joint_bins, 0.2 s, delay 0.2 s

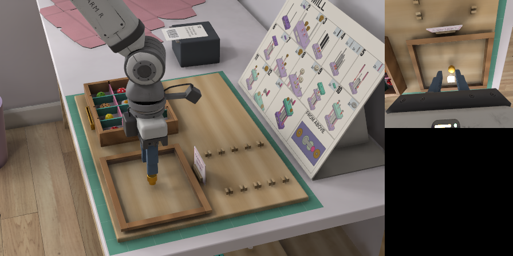R joints 17 31 116 1 34 -16, 507 -137 70, -1 1 -100, -3 -100 -1, 32. Torso joints 488. Base. Camera 281 -1076 795, 26 79 -56, 95 -32 -1

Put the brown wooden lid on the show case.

128 128 128 128 127 128 74 128 128 128 128
